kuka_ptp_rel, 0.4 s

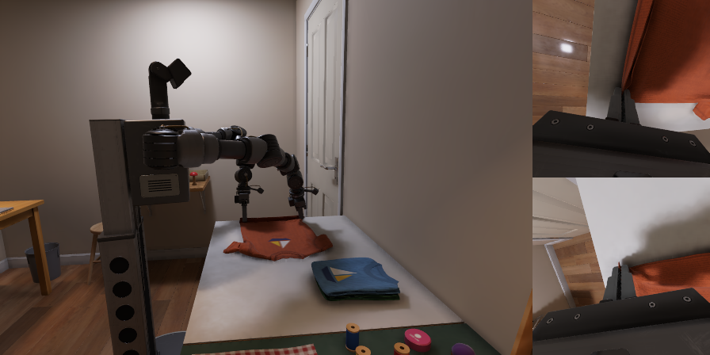R joints 87 -20 -124 42 -45 13 -6, 640 131 24, 24 26 -94, -13 -95 -29, 3. L joints 92 36 -121 128 -50 -12 -16, 374 181 22, -5 -25 -97, -16 -95 26, 3. Torso joints 717. Base. Camera 148 -1148 468, 24 95 -18, 97 -25 -2

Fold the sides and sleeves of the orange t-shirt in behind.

R: PTP_REL {A1 -0.27, A2 -0.98, A3 -0.47, A4 -1.69, A5 -0.16, A6 0.88, A7 -0.24}
R: GRIP(20.4)
L: PTP_REL {A1 0.06, A2 1.00, A3 -0.08, A4 -0.03, A5 0.11, A6 0.30, A7 -1.00}
L: GRIP(19.6)
